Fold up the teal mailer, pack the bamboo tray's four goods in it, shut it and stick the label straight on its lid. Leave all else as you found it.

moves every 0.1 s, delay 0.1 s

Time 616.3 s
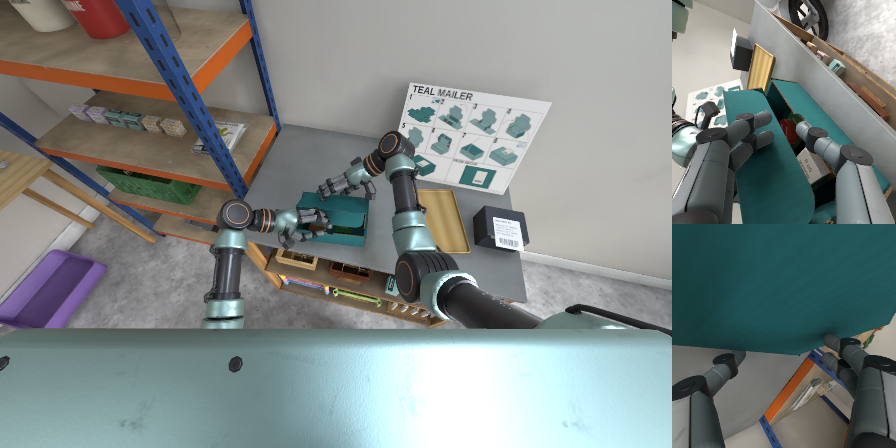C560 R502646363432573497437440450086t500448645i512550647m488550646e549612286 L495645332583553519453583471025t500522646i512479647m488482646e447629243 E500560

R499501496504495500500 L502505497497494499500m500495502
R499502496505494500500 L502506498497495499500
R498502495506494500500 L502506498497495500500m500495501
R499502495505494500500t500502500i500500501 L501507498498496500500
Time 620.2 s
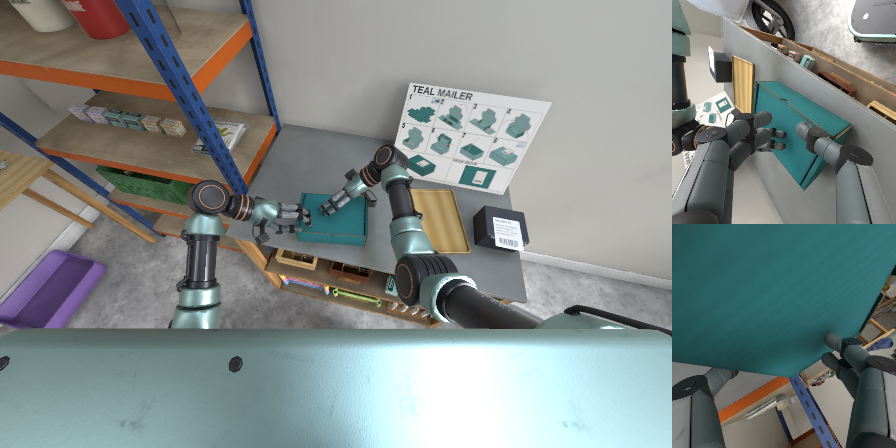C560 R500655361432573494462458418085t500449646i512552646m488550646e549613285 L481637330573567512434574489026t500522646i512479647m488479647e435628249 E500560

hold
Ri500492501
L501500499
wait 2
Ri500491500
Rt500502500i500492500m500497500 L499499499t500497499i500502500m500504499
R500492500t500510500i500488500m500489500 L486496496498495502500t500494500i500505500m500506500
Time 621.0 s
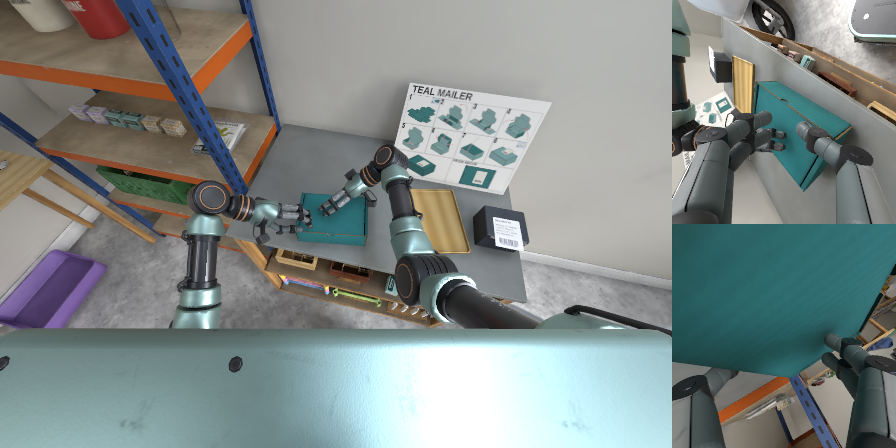C560 R500655361432573494462458418085t500449646i512552647m488550646e549613285 L482637330573567512434574489026t500522646i512479647m488479647e436628249 E500560

R501480501t500511500i500487500m500488500 L471491492496488505500
R506466501t500509500i500488500m500488500 L462489489495484506500t500495500i500505500m500505500
R515459500500500500500t500505500i500488500m500488500 L461489488494484505500t500495500i500505500m500506500
R531462498497504504500t500504500i500488500m500488500 L462488488494484505500t500494500i500505500m500506500
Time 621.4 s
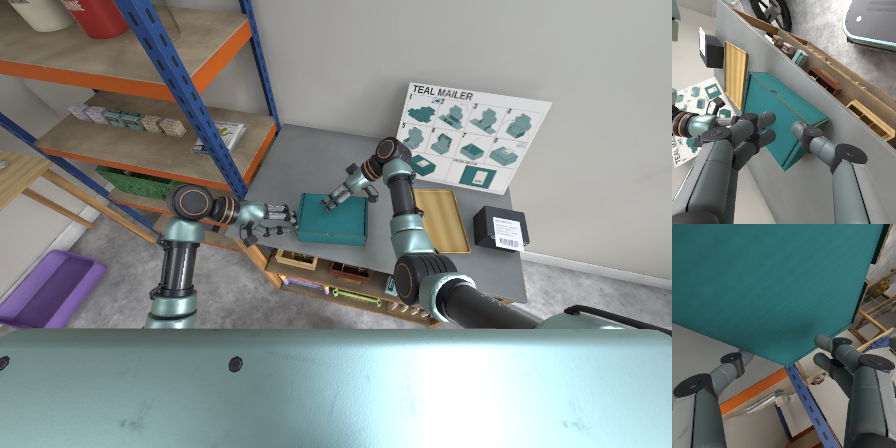C560 R502648361432573495462458418064t500458646i512540647m488540646e549613285 L471634327567572519433569475016t500517646i512484647m488484647e421625244 E500560

R544470496493509509500t500510500i500488500m500488500 L463488489494484506500t500495500i500505500m500506500
R549483493490512512500t500512500i500488500m500488500 L467490491494485506500t500495500i500505500m500506500
R548494492488513513500t500512500i500495500m500495500 L471491492495487505500t500495500i500505500m500506500
R546500491488514513500t500512500i500495500m500495500 L474492492496489504500t500495500i500505500m500505500
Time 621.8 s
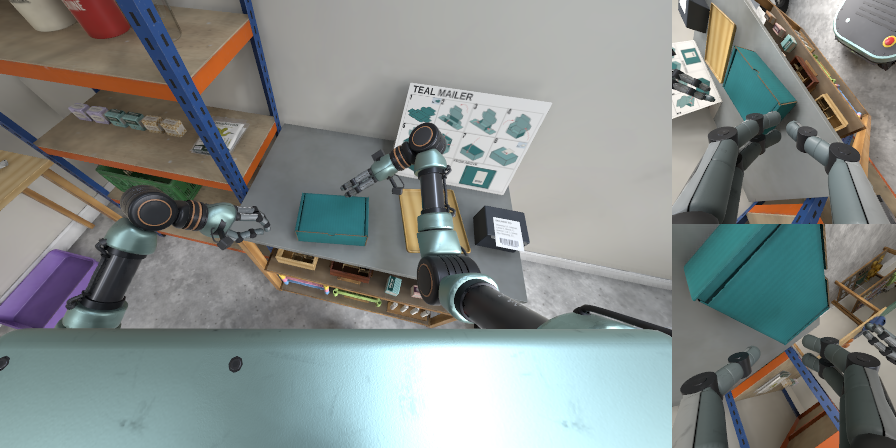C560 R518635360425566497457448426042t500467646i512526647m488526647e563615285 L455630323555579527436561453004t500511646i512489647m488491647e393609238 E500560

R550502489487517515500t500506500i500496500m500496500 L484495494498493502500t500496500i500505500
R558502487484519518500t500501500i500499500m500499500 Lt500497499i500502499m500503499
R562502487483520519500t500505498i500495499m500496499 Lt500491495i500507497m500508496
R563502487484521519500t500502500i500499500m500499500 Lt500486493i500510495m500512494
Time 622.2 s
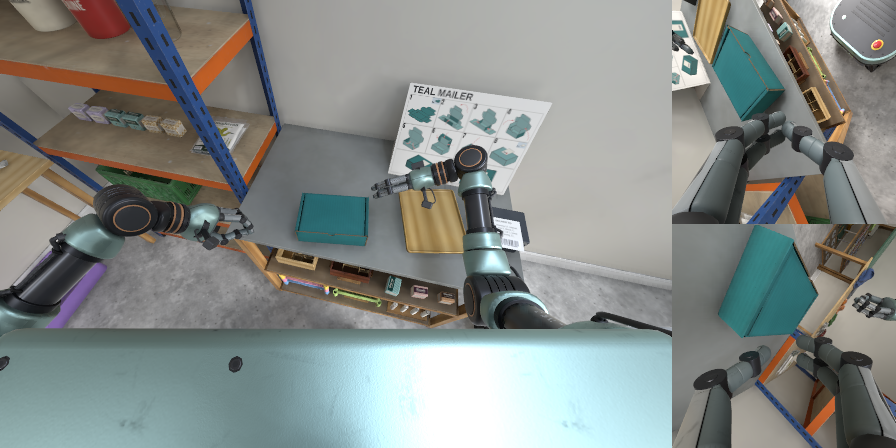C560 R539635357412548505456425451028t500477646i512521647m488521647e587618275 L447628321550582529439557444000t500506646i512494647m488495647e378591237 E500560

R561502486484521519500t500505499i500497500m500497500 Lt500481489i500514493m500516492
R561502486483521519500t500506498i500496499m500496499 Lt500489494i500508496m500510495
R559501487484520519500t500499500i500501500m500500501 Lt500496498i500503499m500504498
R559501486484520519500m500501500 L499499499t500501500i500499501m500501500
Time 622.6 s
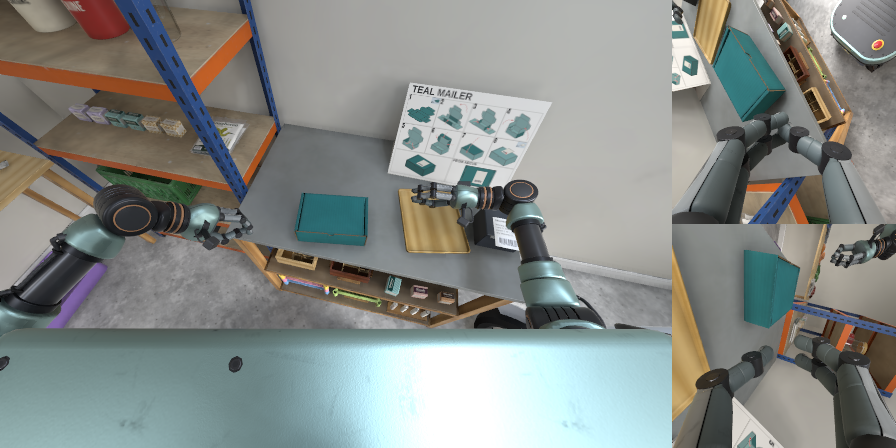C560 R566636352407526524470406485021t500481645i512519646m488519646e608613259 L447628321550582529439557445000t500502644i512497645m488498646e377591237 E500560

R559501486484520518500 Lm500501500
R557501487484520518500t500499501m500501500 Lm500501500
R536500492490513512500
R512499497
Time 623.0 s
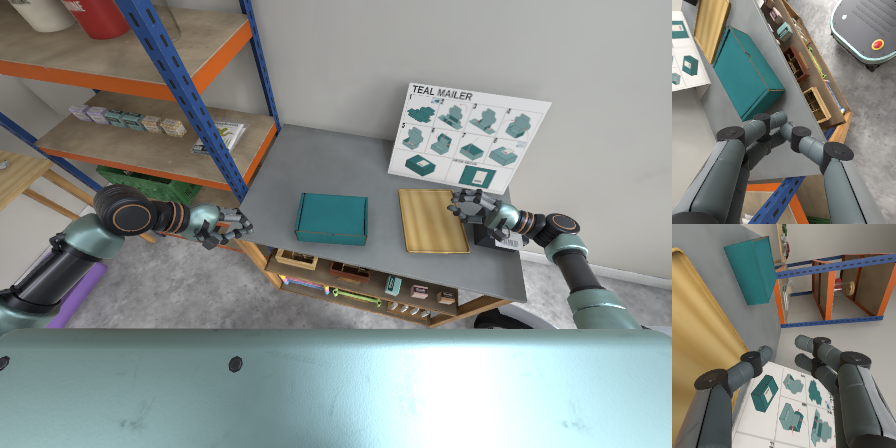C560 R592636347413511547496401515024t500479645i512520646m488520646e621606247 L447628321550582529439557445000t500504644i512495646m488496646e377591237 E500560

hold
R498499500
hold
R500499498
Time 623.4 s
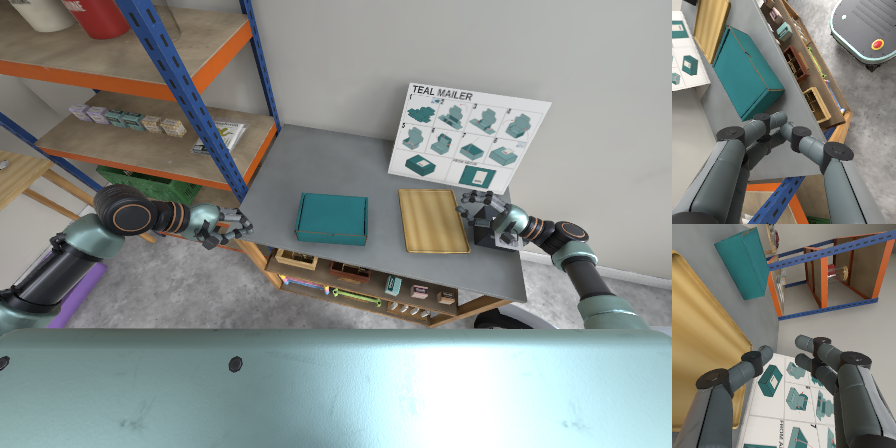C560 R595636347414509551500402518024t500479646i512520646m488520646e622605246 L447628321550582529439557445000t500504644i512495646m488496647e377591237 E500560

L500499498
hold
hold
B500500499
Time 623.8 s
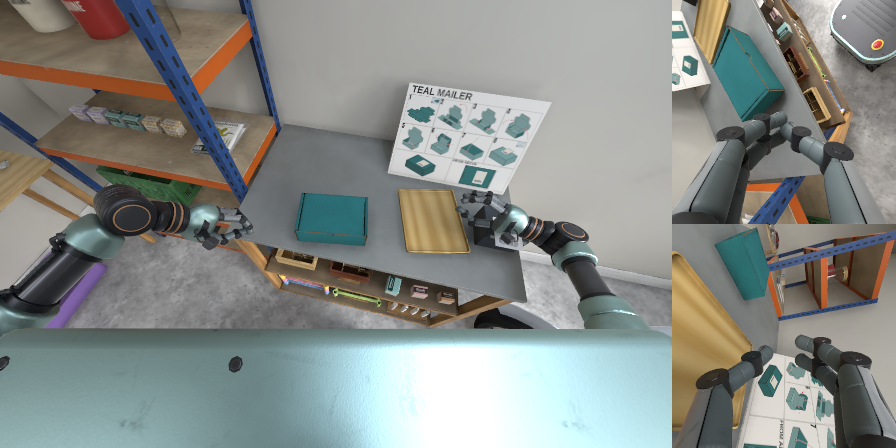C560 R595636347414509551500402517024t500479646i512520646m488520646e622605246 L447628321549582529439557445000t500504644i512495646m488496647e377591237 E500560

B496497490
B488493474
L501498497 B480489457
B475487447
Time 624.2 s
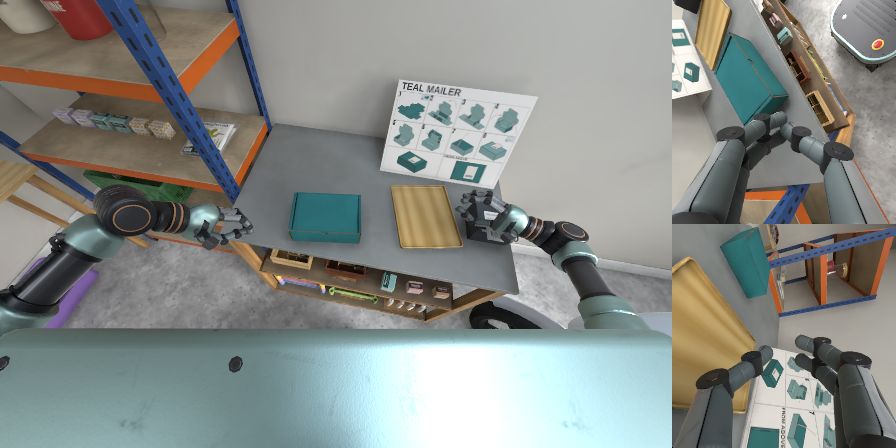C560 R596636346414509550500402518024t500479646i512520646m488520646e622605247 L448629321550582529439557444000t500504644i512495646m488496647e377590234 E500560

B474486446
B478488454
B486493469
hold
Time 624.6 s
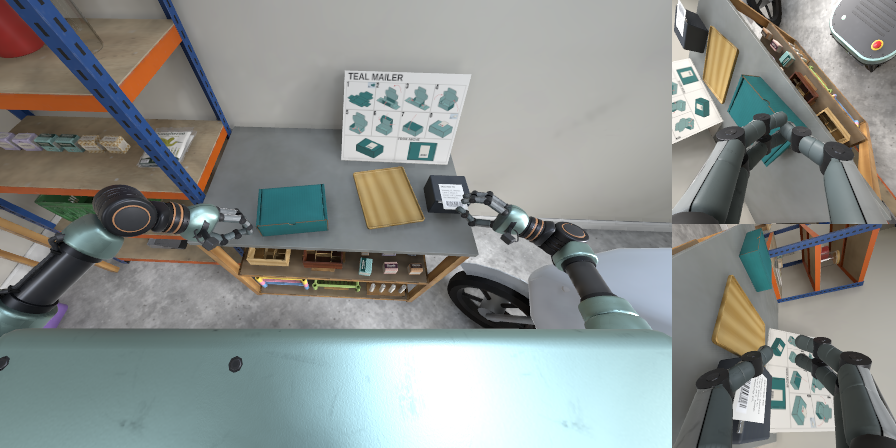C560 R595636347414508551500401517024t500479646i512520646m488520646e620605249 L447628322549582530439557445000t500504644i512495646m488496647e375590237 E500560

hold
hold
hold
L502497497500500500500
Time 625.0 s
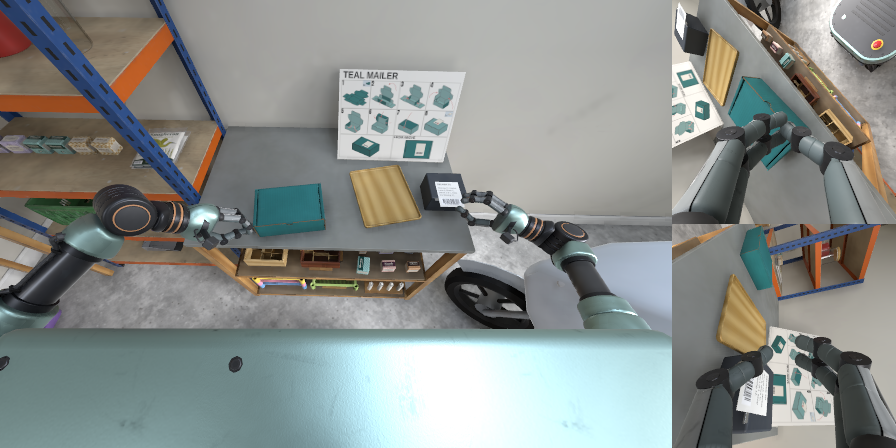C560 R595636346414509551500402518024t500479646i512520646m488520646e622605245 L447628321550582529439557444000t500504644i512495646m488496647e378590236 E500560

hold
hold
hold
R502519500
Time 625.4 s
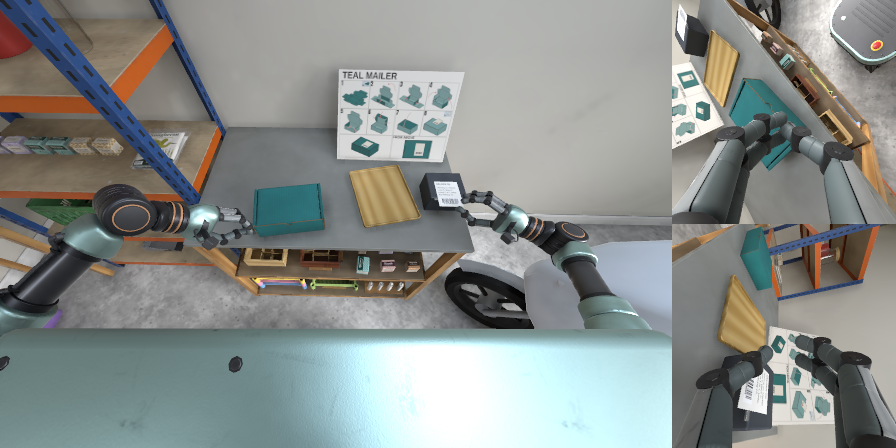C560 R595636347414509551500402517024t500479646i512520646m488520646e622605246 L447628321549582529439557444000t500504644i512495646m488496647e377590237 E500560

R505537501
R504536509500501500500
R502523517
R500512519
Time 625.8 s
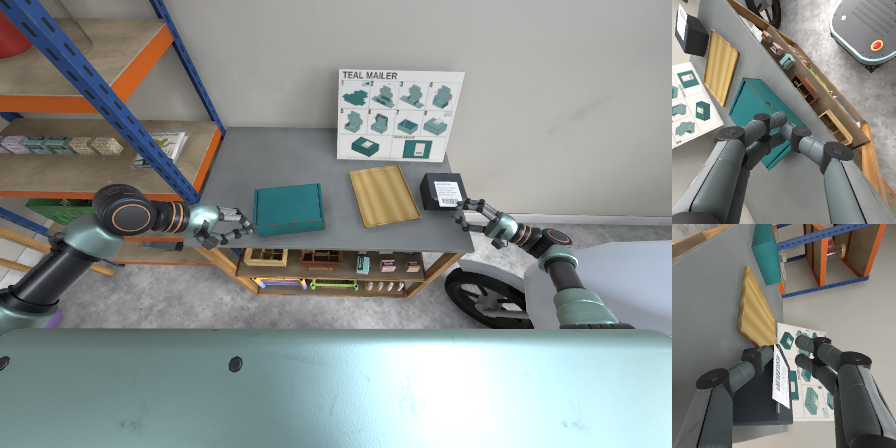C560 R597649349415508551501401517024t500479646i512520646m488520646e615609253 L447628321549582529439557444000t500504644i512495646m488496647e377590237 E500560

R500504518
R501500516
R501499514 L500499498
R500499508
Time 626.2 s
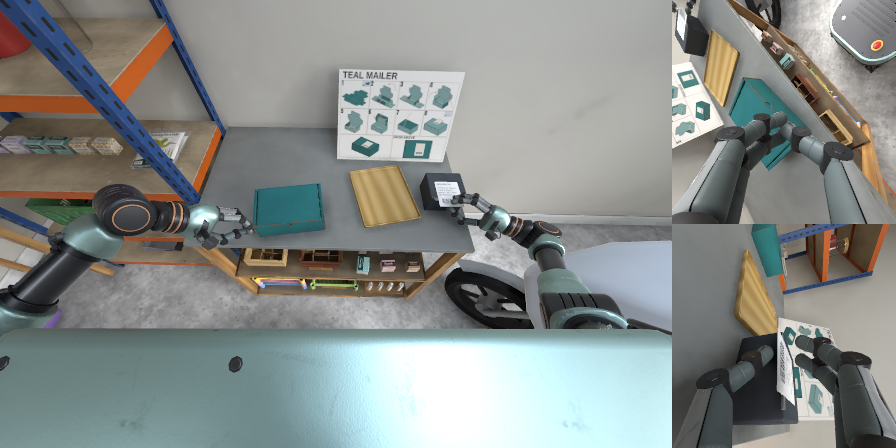C560 R597651357414509551500402517024t500479646i512520646m488520646e611609266 L447628321550582529439557444000t500504644i512495646m488496647e377590237 E500560

R500499502
hold
hold
Rt500505500i500496500m500496500
Rm500495500
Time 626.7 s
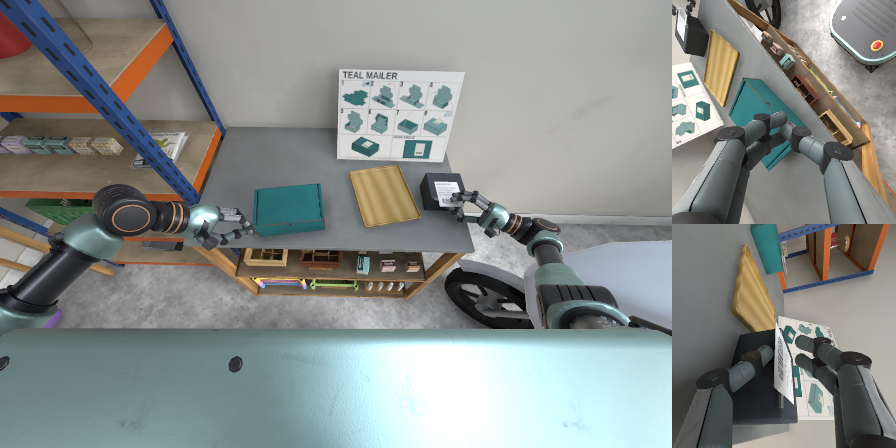C560 R597651359415509551500402517024t500479646i512520646m488520647e610608270 L447628321550582529439557444000t500504644i512495646m488496647e377590237 E500560

Rt500505500i500496500
Rt500505500i500496500m500495500
Rt500505500i500496500m500495500
Rt500505500i500496500m500495500
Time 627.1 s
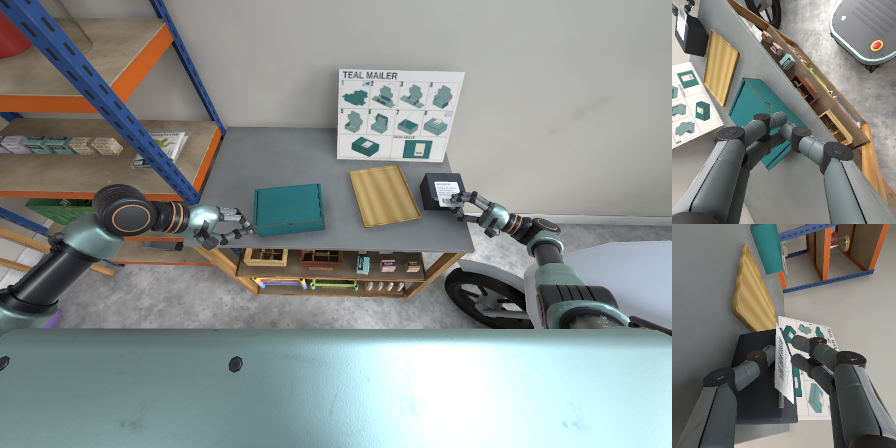C560 R597651359415509551500402518012t500486646i512516646m488514647e610608269 L447628321550582529439557444000t500504644i512495646m488496647e377590237 E500560

Rt500505500i500495500m500495500
Rt500505500i500495500m500495500
Rt500505500i500495500m500495500
Rt500504500i500495500m500495500
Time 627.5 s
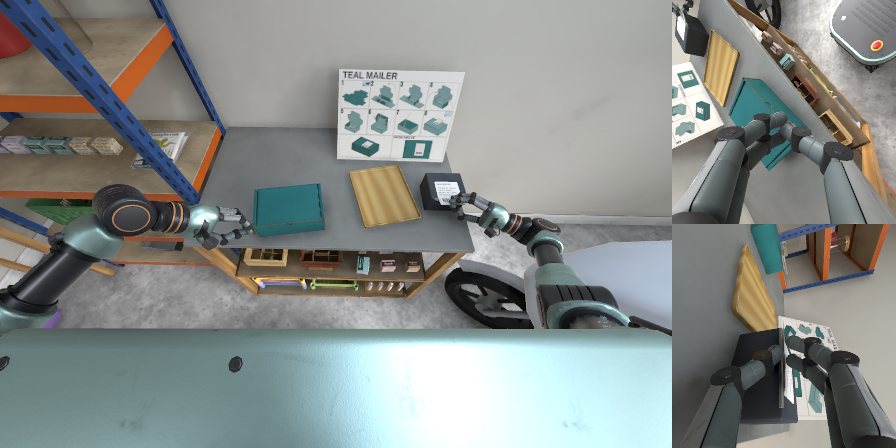C560 R597651359415509551500402518001t500492646i512510646m488509647e610608269 L447628321550582529439557444000t500504644i512495646m488496647e377590237 E500560

Ri500498500
Rt500504498i500498499m500498499
Rt500507496i500496497m500496497
Rt500509495i500494497m500494496
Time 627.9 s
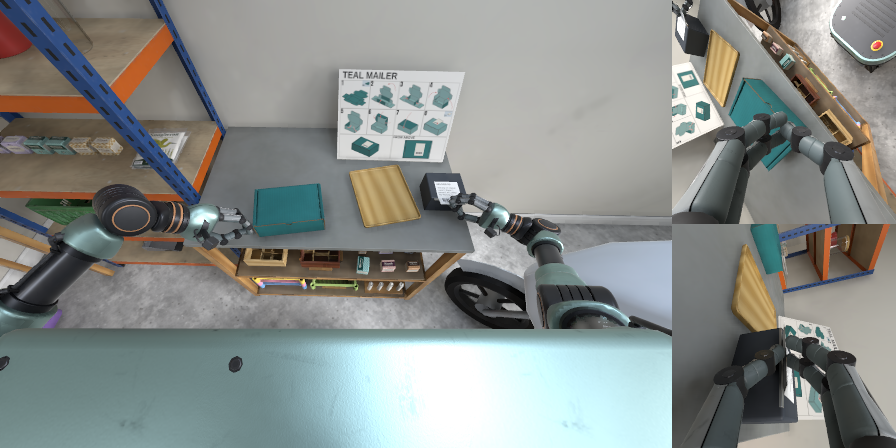C560 R597651359415509551500402518000t500493646i512509647m488507647e610608270 L447628321550582529439557444000t500504644i512495646m488496647e377590237 E500560

hold
Rt500509496i500493498
Rm500494498
hold
hold
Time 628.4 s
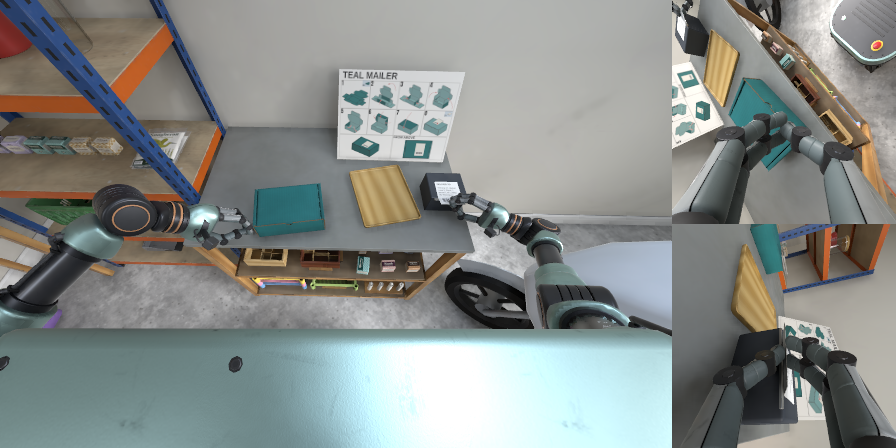C560 R597651359415509551500402518000t500494645i512509646m488506646e610608269 L447628321550582529439557444000t500504644i512495646m488496647e377590237 E500560

R500497494
R500493488
R500486483497500500500i500495498
R500478483494500500500
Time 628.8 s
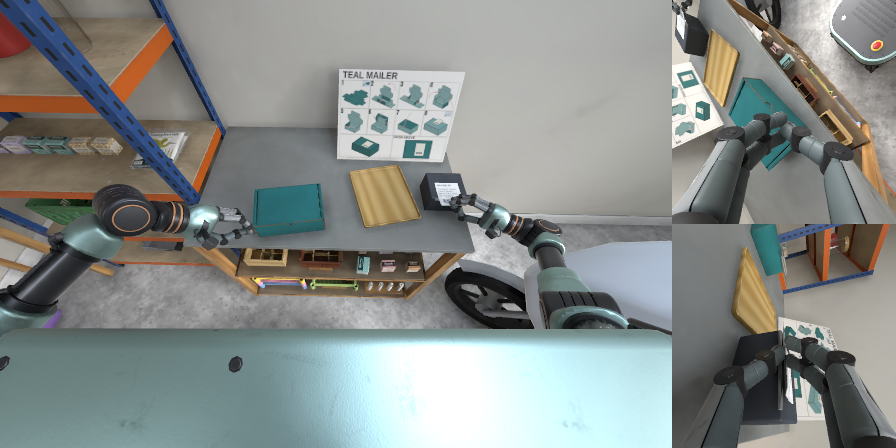C560 R597650356415509551500402518000t500494645i512508646m488507646e611609265 L447628321550582529439557444000t500504644i512495646m488496647e377590236 E500560

R500471484492500501500
R499466487490500501500
R499461491490500501500
R499461494491500501500
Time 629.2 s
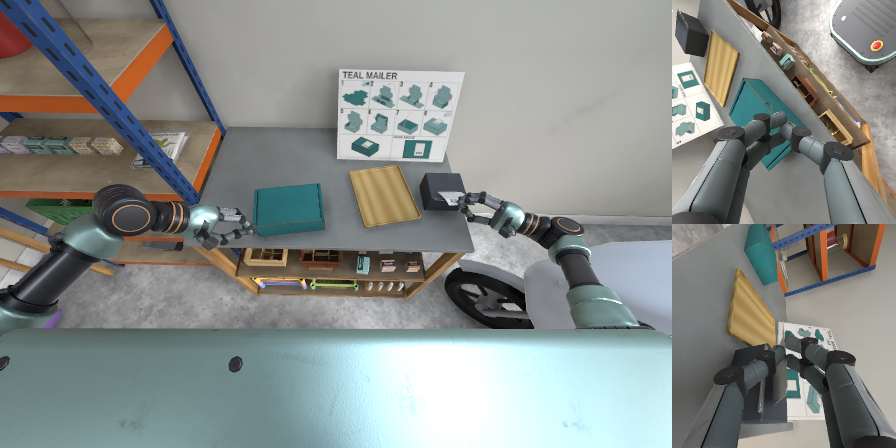C560 R597639351415515550500404529000t500494645i512508646m488507646e620605250 L447628321550582529439557444000t500504644i512495646m488496647e377590237 E500560

R499475496
R499490498498499500500
hold
hold
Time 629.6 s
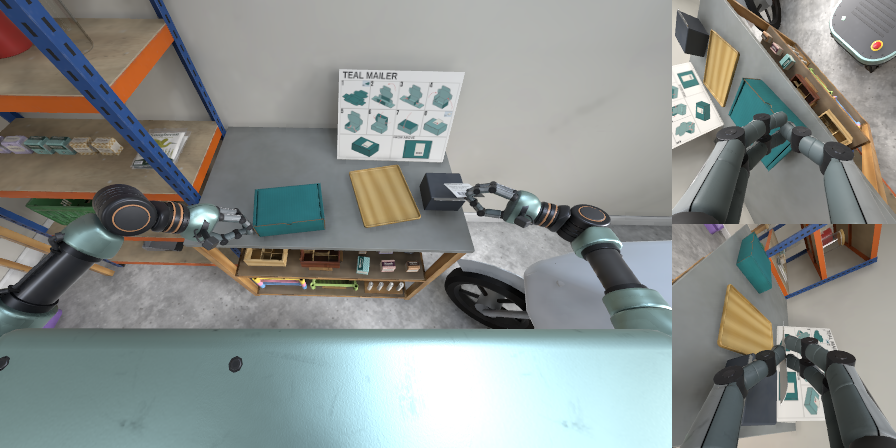C560 R597629349414519548500407538000t500494645i512508646m488507646e627598246 L447628321550582529439557444000t500504644i512495646m488496647e377590237 E500560

hold
hold
B498504505
R500499499 B492515518
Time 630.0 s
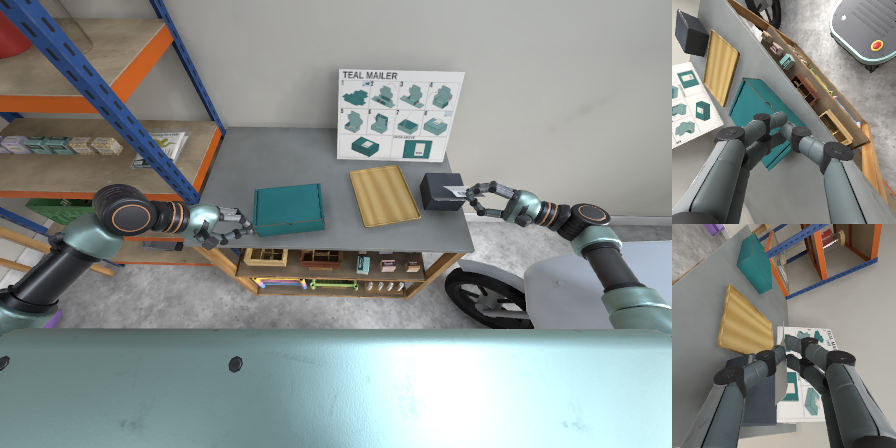C560 R597629349414519548500407538000t500494645i512508646m488507646e627599246 L447628321550582529439557444000t500504644i512495646m488496647e377590237 E500560

Li500501499 B485527533
B481532540
B484528534
Li500501500 B491516519
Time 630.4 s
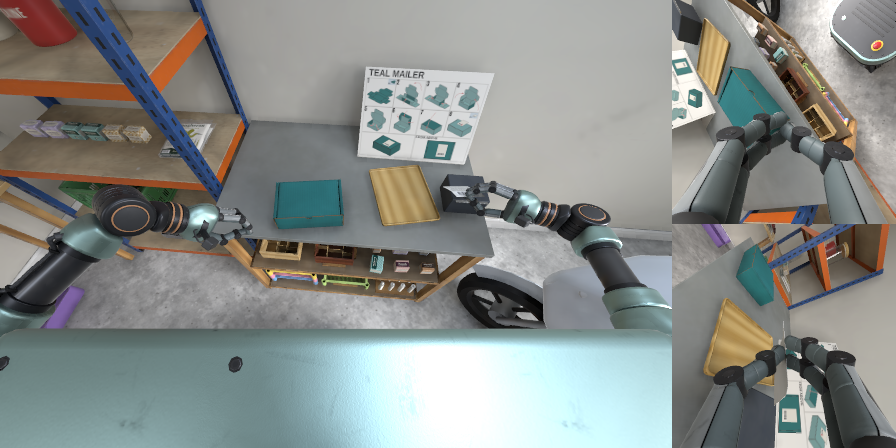C560 R596629348414519548500407538000t500494645i512508646m488507646e627598245 L447628321549582529439556444000t500504644i512496646m488496647e375589236 E500560

R506503501500501501500
Lt500498500m500502499
hold
hold
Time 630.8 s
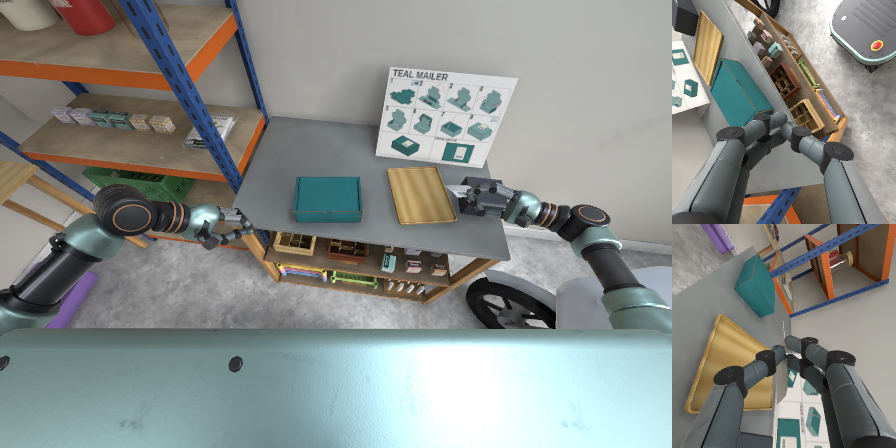C560 R597629349415519549501407538000t500494645i512508646m488507646e627599246 L447628321550582529439557444000t500504644i512496646m488496647e377591237 E500560

Lt500499499m500501499
Li500500499
hold
R502500500 Lt500498499i500501499m500502499
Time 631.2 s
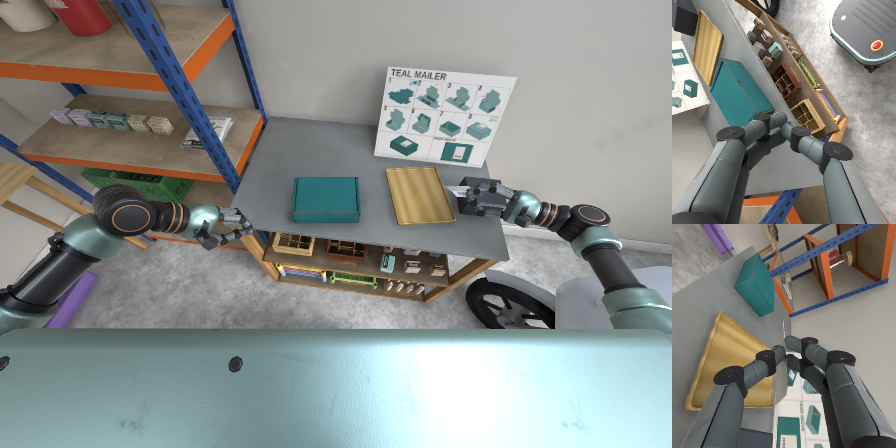C560 R597628349415519548501407538000t500494645i512508646m488507646e628599246 L447628321550582529439557444000t500504645i512495646m488496646e377590237 E500560

Li500501500
R499499499
R493498500 L502500505501502500500
R487499501 L507502514501505500500
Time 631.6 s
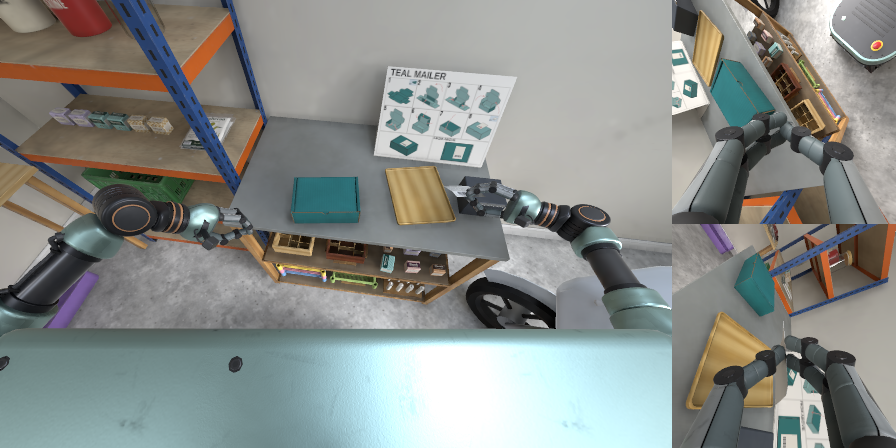C560 R597629349415519548501407538000t500494645i512508646m488507646e627599246 L447628321549582529439557444000t500504644i512495646m488496646e377590237 E500560

R484500502499500500500 L511503519501506499500
R483500503 L512503520501506499500
R482499503 L511502519502506500500
R478498503499500500500 L514503524502508500500
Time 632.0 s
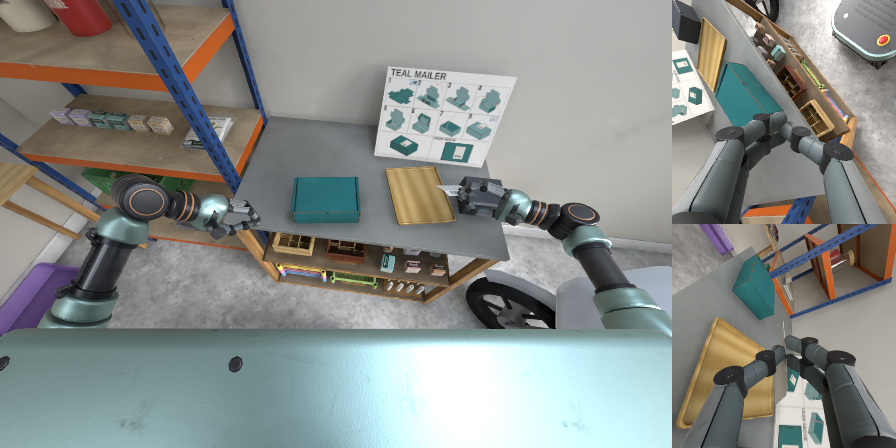C560 R590629350414519548501408539000t500494645i512508646m488507646e625601245 L451629329553581526436558450000t500504644i512495646m488496646e394611243 E500560

R469498504499499500500 L519505535502511499500
R461499506499499500500 L525506544503514499500
R457500508498499500500 L528507550504516499500
R456500508 L530507552504516499500
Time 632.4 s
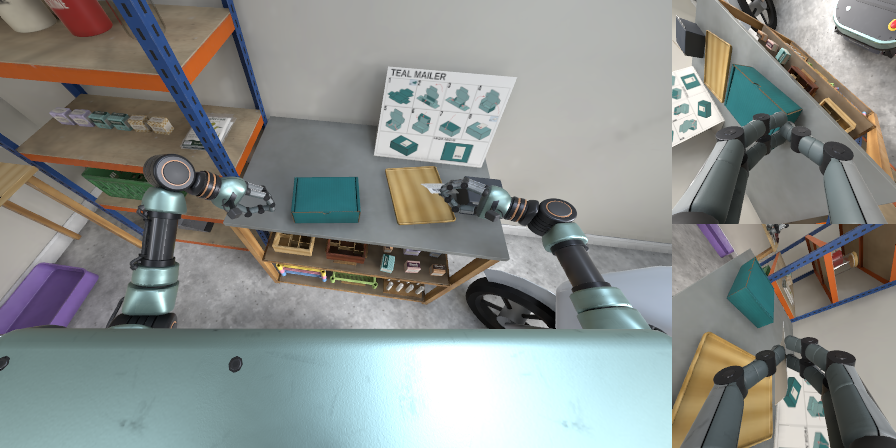C560 R577629352414520547501408540000t500494645i512508646m488507646e620606246 L459632343558579520429560463000t500504644i512495646m488496646e418621261 E500560

R455499507498500500500 L529507551504516499500
R457499506498500500500 L527507548504515499500
R457499506498499500500 L525506544504514499500
R455499506 L522505540503512499500t500499500
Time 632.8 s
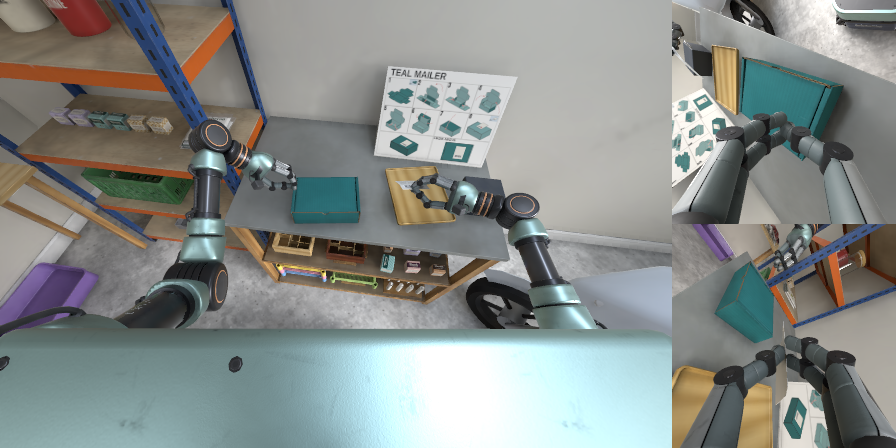C560 R559629355414521546501410543000t500494645i512508646m488507646e608616249 L472635365563577509424563484000t500504644i512495646m488496646e437615284 E500560

R455499507498499499500 L513504525502507500500
R454499507 L503501509
R452498507498499500500 L498500500501500500500
R453498507
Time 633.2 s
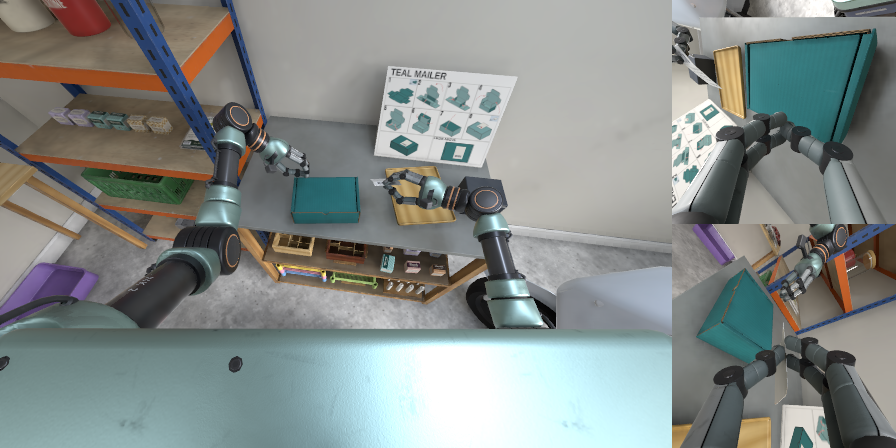C560 R539629359413523545500411545000t500494645i512508646m488507646e591623253 L479637376564577502423564496000t500504645i512495646m488496646e443605296 E500560

R454499508498500500500
R453500508498500500500
R453499508498499500500 L500499499
R455499507498499500500
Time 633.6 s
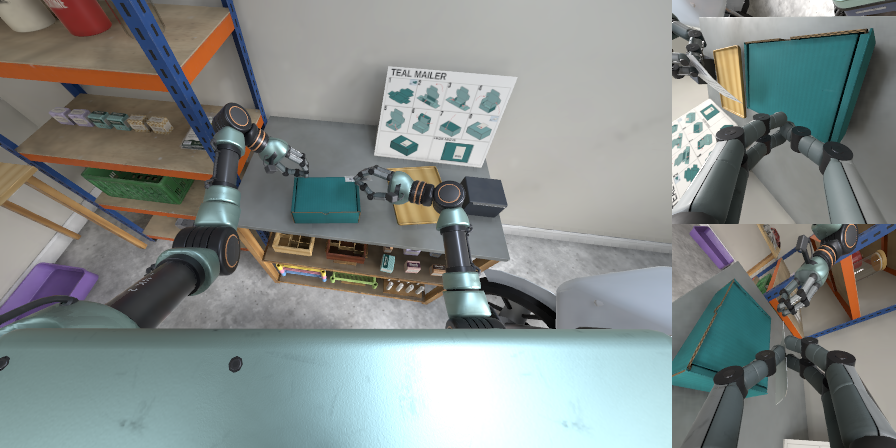C560 R519629362413523544500412548000t500494645i512508646m488507646e570627258 L479637376564577503424564496000t500504645i512495646m488496646e443605296 E500560

R464505506497499500500
R476513505496500499500
R489519503495500499500
R497522502494500500500
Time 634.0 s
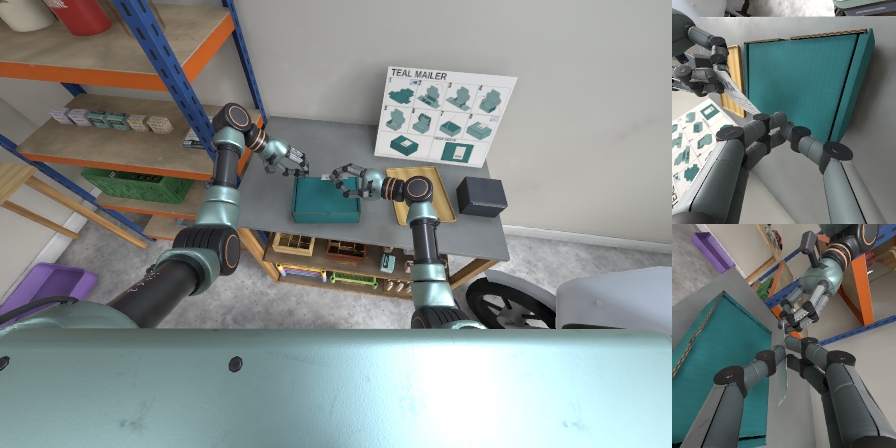C560 R503632366413526541499414551000t500494645i512508646m488507646e556625262 L479637376564576503424564496000t500504645i512495646m488496646e443605296 E500560

R501520499494500500500t500507497m500493497
R501516497495500500500 L501499499
R501514495495500500500 L513501499
R501513495495500500500 L528505500
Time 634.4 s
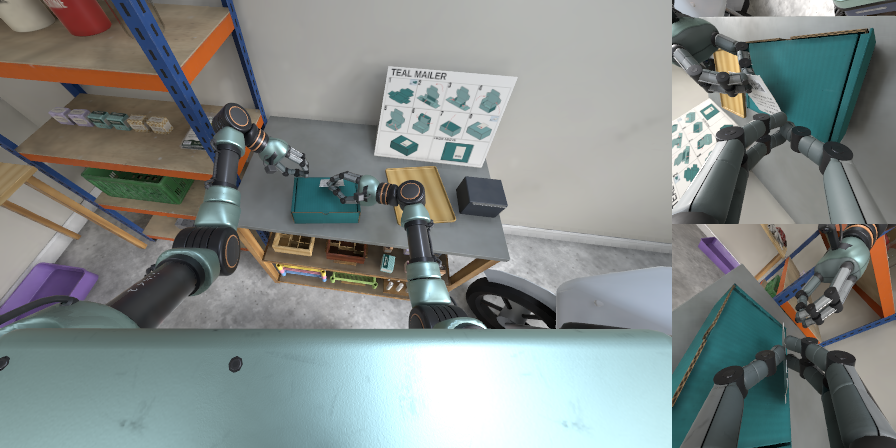C560 R502641366413529539499419559000t500494645i512508646m488506646e556625263 L479637376564577503424564496000t500504645i512495646m488496646e443605296 E500560

R501508496496500500500 L538507501
L539507502
L529510501
L517516500
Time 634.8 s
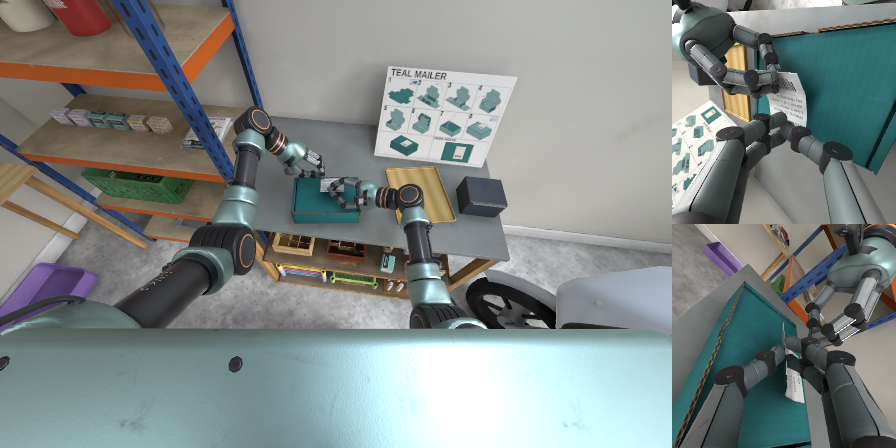C560 R502645364413531537499422563000t500494645i512508646m488506646e556625263 L492640377564576503424564496000t500504645i512495646m488496646e452604296 E500560

L507519499
R499499499 L501519499
L499516499
L498511499
